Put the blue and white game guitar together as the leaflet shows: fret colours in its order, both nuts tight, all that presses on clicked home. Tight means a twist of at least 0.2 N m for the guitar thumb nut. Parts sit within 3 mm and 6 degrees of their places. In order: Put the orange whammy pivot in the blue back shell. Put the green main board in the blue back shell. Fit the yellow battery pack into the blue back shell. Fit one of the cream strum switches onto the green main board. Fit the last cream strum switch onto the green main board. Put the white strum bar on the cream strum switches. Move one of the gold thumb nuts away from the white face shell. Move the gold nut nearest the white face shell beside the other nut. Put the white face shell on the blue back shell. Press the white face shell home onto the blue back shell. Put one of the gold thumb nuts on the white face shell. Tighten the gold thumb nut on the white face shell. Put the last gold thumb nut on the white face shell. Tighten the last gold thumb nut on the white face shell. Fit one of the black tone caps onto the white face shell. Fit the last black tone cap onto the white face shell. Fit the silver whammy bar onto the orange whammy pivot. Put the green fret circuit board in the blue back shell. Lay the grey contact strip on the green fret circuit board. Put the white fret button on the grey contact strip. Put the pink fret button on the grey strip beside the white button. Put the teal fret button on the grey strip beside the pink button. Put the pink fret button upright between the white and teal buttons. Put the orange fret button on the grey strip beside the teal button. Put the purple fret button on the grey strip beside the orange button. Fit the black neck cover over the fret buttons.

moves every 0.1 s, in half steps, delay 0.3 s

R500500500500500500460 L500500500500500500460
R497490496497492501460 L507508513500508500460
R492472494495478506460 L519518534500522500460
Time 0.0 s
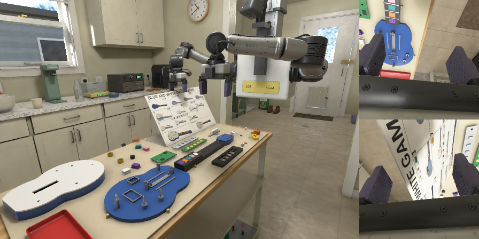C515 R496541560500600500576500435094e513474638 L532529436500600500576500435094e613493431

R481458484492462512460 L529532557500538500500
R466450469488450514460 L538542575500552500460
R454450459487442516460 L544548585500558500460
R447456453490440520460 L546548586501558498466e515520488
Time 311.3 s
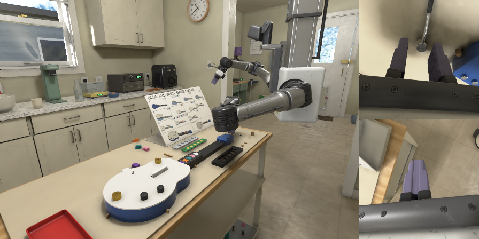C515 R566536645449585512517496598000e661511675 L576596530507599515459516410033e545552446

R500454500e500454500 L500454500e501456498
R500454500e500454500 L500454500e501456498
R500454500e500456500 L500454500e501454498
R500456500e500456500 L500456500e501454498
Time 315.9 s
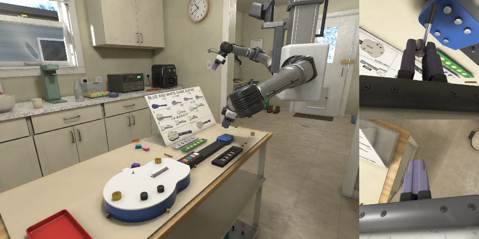C515 R566511645449585512517496599000e661486675 L555585507474593528481523405014e560530416

L430498417500482491500
L430498417500482491500
L430498417499482493500
L428496416499480493500
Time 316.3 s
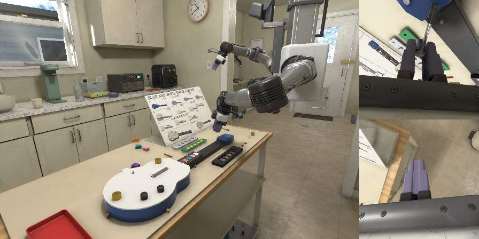C515 R566511645449585512517496599000e661486675 L541585491477594525494524403014e571523402

L430498417498480490500
L430498417497482492500e513484488
L429498419499482493500e509486491
L428496416499480493500e504492496
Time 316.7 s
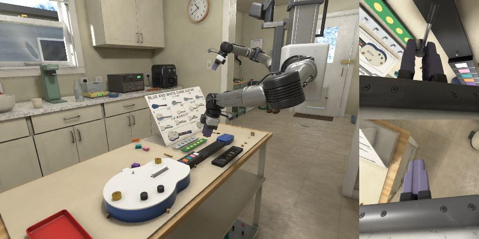C515 R566511645449585512517496598000e661486675 L524584471481596521511524404014e578520397

L430498417497480492500e496498503
L430498417497480492500e489500508
L430498417499480493500e486500511
L430498417498482495500e478502516
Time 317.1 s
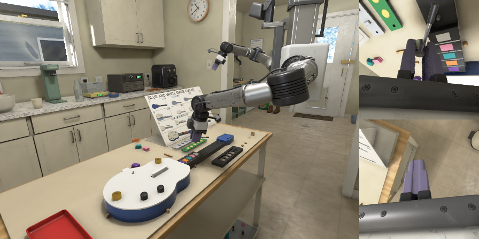C515 R566511645449585512517496598000e661486675 L508584453484597518526522406014e578518396

L431496416496482494500e474500520
L431496416496480494500
L442498410496480494500
L462498402496480494500
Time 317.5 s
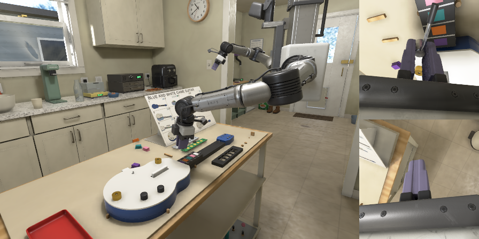C515 R566511645449585512517496598000e661486675 L493583434487598515541519411014e574518399

L488500395496480494500
L513500395496480494500
L532500397496482494500
L544498399496482494500
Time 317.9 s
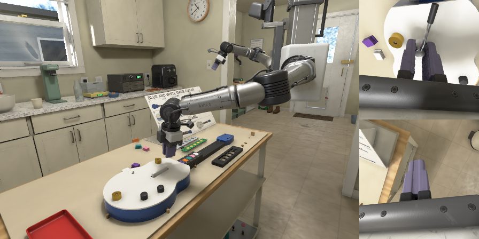C515 R566511645449585512517496598000e661486675 L486583413490599512555515418014e570519403

L551498403496480494500
L553498404496480494500
L551498403496480494500
L551498403495480493500
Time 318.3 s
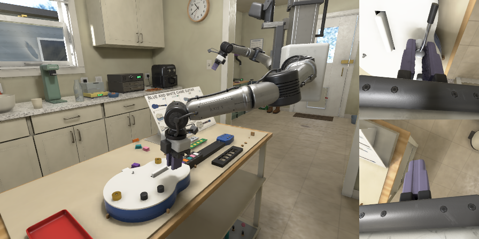C515 R566511645449585512517496599000e661486675 L496582391493599508567511426014e577518397

L551498403495480493500
L551498403496482494500
L550498406496482496500
L550498406496480496500
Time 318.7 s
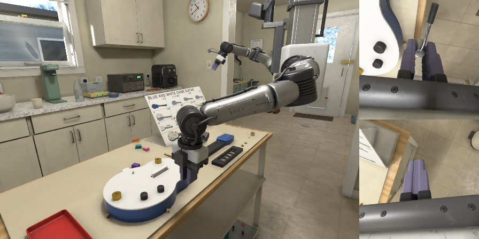C515 R566511645449585512517496598000e661486675 L507582369497600504578505437014e584517392

L542498422496484496500
L529500447497490496500
L514500471498494499500
L505500489e496494500
